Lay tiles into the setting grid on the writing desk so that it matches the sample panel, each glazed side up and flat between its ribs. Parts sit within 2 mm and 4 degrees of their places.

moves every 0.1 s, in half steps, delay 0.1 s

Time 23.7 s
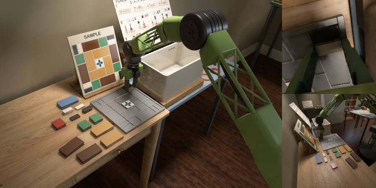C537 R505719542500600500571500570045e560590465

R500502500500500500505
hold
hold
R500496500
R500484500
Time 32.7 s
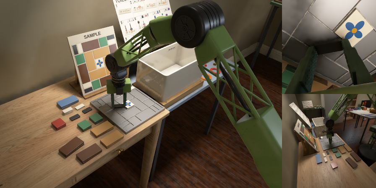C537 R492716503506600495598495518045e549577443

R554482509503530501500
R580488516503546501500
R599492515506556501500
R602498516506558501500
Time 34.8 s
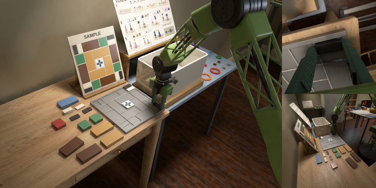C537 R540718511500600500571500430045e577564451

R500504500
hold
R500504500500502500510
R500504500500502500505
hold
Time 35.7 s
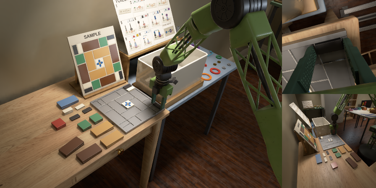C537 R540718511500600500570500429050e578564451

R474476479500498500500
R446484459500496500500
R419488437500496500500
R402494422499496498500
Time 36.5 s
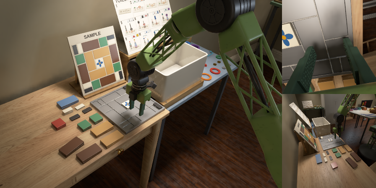C537 R510712487501600500574500433050e562560435

R398500419498496501500
R398500419498494501500
R398500419
R397498418501496502500
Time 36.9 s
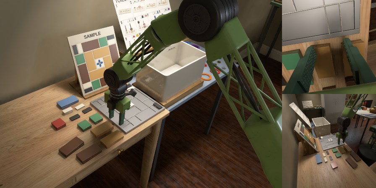C537 R488712470501600500577499436050e549562424

R398500419501494502500
R397502418500494500500
R398504419498496501500
R403506423498496501500
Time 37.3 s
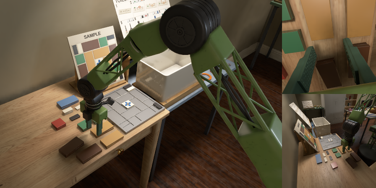C537 R466712452501600500579500438050e536565412

R413510431500496500500
R433514446500496500500
R460512466
R484510487
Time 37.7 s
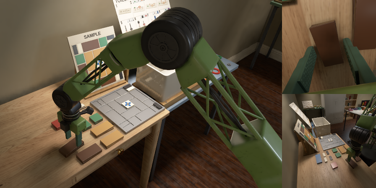C537 R449714439501600500580499441050e525571403

R494506494
hold
R500498500
hold
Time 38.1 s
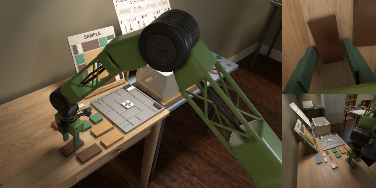C537 R448715437500600500580500441050e523572402

R499506503500498500503
R501518504
R501524504499498503500
R498518501
R500508500500500500500
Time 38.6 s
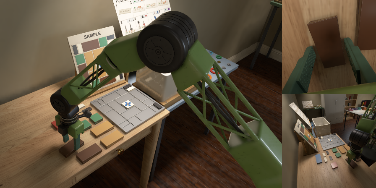C537 R448719438500600500581500442053e522574403

hold
hold
hold
hold
R500500500500500500482
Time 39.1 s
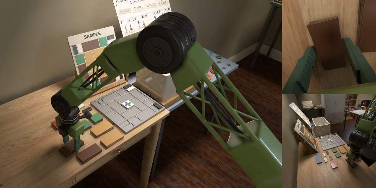C537 R448720438500600500581500442053e522575403

hold
hold
hold
R500490500
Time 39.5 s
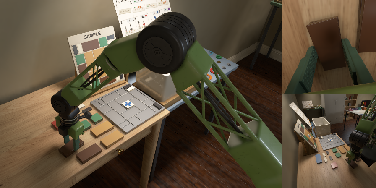C537 R448720438500600500581500442046e522575403

R500474500
R505462511
R512462533500502500500
R525470565500504500500
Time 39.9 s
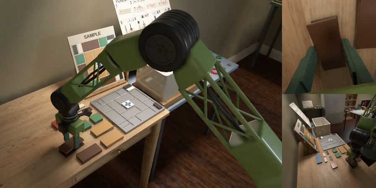C537 R448715439500600500581500442045e524572403

R539482597500506500500
R548492617500506500500
R549498624500506500500
R548498622500506500500
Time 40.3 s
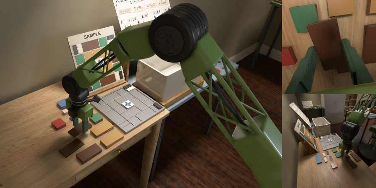C537 R456711458500600500579500439045e530571413

R548500622500508500500
R548500625502508499500
R549500624502506499500
R548500622500506500500
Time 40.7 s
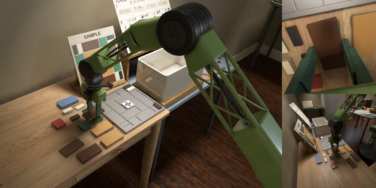C537 R466711484500600499576500434045e537575429

R548502622501506502500
R545508617503506501500
R541516605502506499500
R532520580500504500500
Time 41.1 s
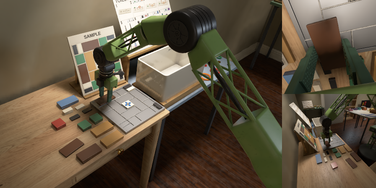C537 R476711510500600500573500431045e544582444

R521518549500504500500
R508512523
hold
hold
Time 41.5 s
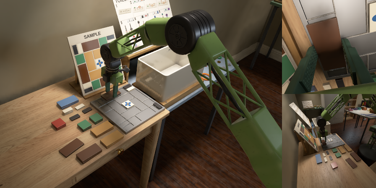C537 R481715522500600499571500429045e546588452

hold
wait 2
R499500498
hold
hold
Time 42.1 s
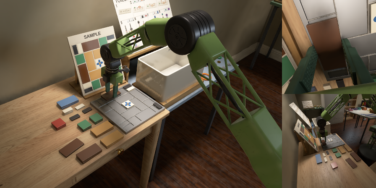C537 R481715522500600500571500429045e546588452

hold
R501510502
R501520502501500502500
R501520502
R502510499
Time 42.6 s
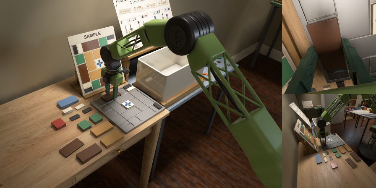C537 R481717523500600500571500429045e545589452

hold
hold
hold
R500500500500500500510
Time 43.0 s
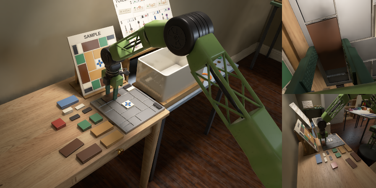C537 R481719522499600500571501429045e545589452

R500500500500500500505
hold
hold
R500492500
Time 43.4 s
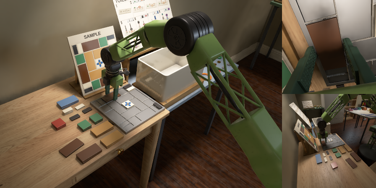C537 R481719522499600500571501429050e545589452

R500478500
R488470493500490500500
R472474483500474500500
R446484466500452500500
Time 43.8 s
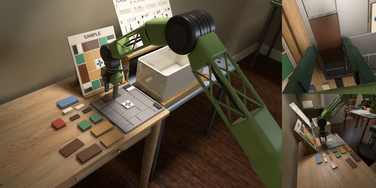C537 R479714522499600500574501433050e546588451

R419490448500426500500
R402496436500410500500
R395498433500406500500
R396500435500406500500
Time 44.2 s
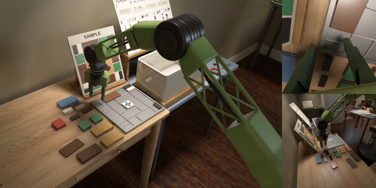C537 R462712510500600500599500483050e537589444

R398502434500404500500
R403506438500410500500
R412512444500420500500
R432514456500438500500
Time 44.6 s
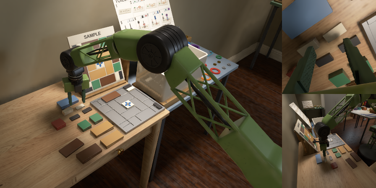C537 R440713496500600500587500549050e524597436

R459514472501462502500
R482508488499482503500
R493504497
hold
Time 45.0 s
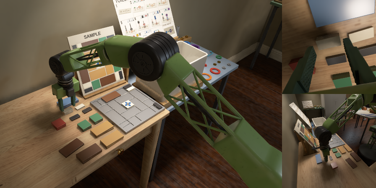C537 R432715491500600500572500570050e518601432

R500500500500500500500
hold
R500506500500500500503
R500518500500502500500
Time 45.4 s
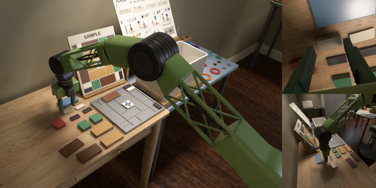C537 R432715491500600500571500570050e518602432

R500524500
R502518499
R502510499
hold
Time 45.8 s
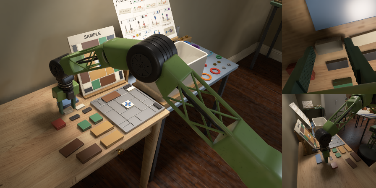C537 R433720491500600500572500569053e517604433

hold
hold
R500500500500500500482
hold
hold
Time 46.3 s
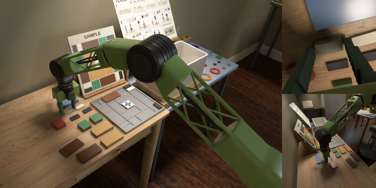C537 R433720491500600500572500569053e517604433

hold
R498496501
R498480501
R503464501500504500500
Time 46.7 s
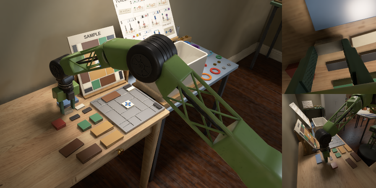C537 R432720491500600500572500569045e517604433

R516460506500518500500
R530470516500534500500
R551478529500558500500
R568486536499580498500
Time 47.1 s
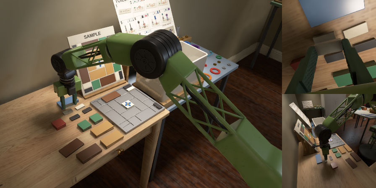C537 R436713493500600500581500559045e520599433

R576494541499588498500
R574498539500590500500
R574500539502590499500
R574502539499590498500
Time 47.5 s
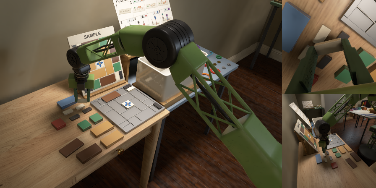C537 R451711501500600500600500500045e529591437

R571508537500584500500
R565516536500576500500
R546522525500556500500
R527520515499534498500
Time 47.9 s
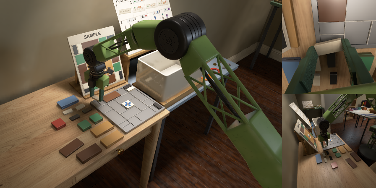C537 R466712509499600500581500442045e538587443

R512512504502516499500
hold
R500500500
hold
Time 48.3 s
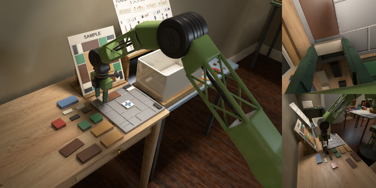C537 R470715511500600500571500429045e539588445

hold
hold
R500510500
R500520500
R500520500
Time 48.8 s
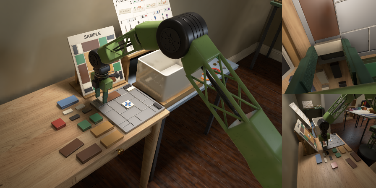C537 R470717511500600500571500429045e539588445

R500512500
hold
hold
hold
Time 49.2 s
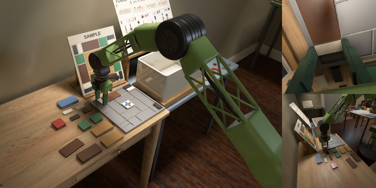C537 R470719511500600500571500429045e538590446

R500500500500500500510
R500500500500500500505
hold
hold
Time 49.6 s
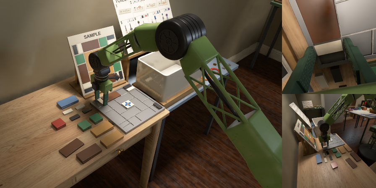C537 R470719511500600500571500429050e538590446

R500492500
R500478500
R497470488
R489474466500498500500
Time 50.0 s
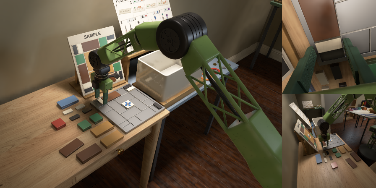C537 R470716511500600501571501429050e539588445

R480482434499496498500
R470486402499494498500
R463492380500492500500
R462496371500492500500
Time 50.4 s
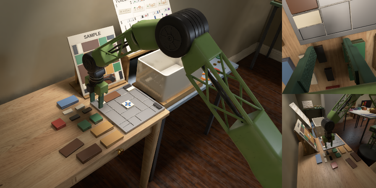C537 R464713494500600500573500432050e537582437

R463498373500494500500
R461500374498494501500
R461500374498492501500
R463504373499492498500
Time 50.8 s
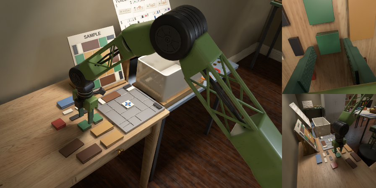C537 R456712467500600500577501436050e531575421

R465508379499492498500
R468514391500494500500
R474518419498496501500
R485518450
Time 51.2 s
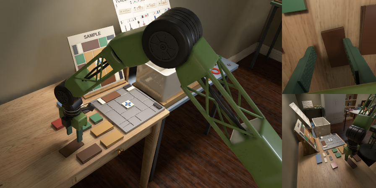C537 R449715442500600501580500440050e525572406

R494514480500498500500
R497506492500498500500
hold
hold
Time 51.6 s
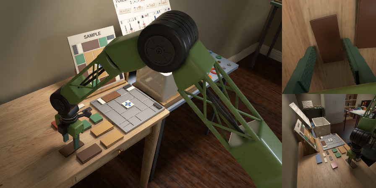C537 R448717438500600500581500441050e523573402

hold
R500514500500504500503
R500528500500508500500
R498528501
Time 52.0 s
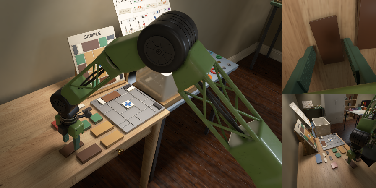C537 R448719438500600500579500439053e522574402

R500516500
R500508500
hold
hold
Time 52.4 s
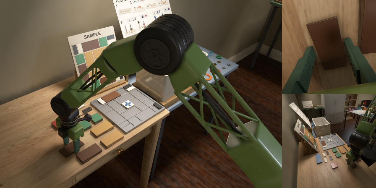C537 R448722438500600500578500438053e520576403

hold
R500500500500500500483
hold
hold
hold
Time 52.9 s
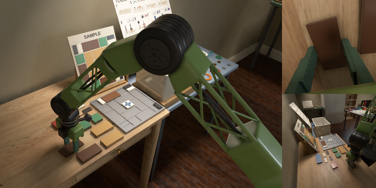C537 R448722438500600500578500438046e520576403

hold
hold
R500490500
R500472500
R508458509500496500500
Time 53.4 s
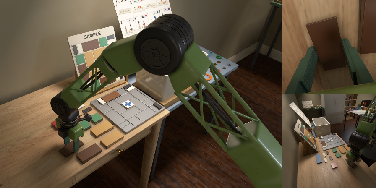C537 R448722438500600500578500438045e521576403

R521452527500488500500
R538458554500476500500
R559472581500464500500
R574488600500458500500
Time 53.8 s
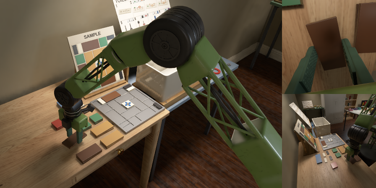C537 R452712444500600500584500446045e527570405

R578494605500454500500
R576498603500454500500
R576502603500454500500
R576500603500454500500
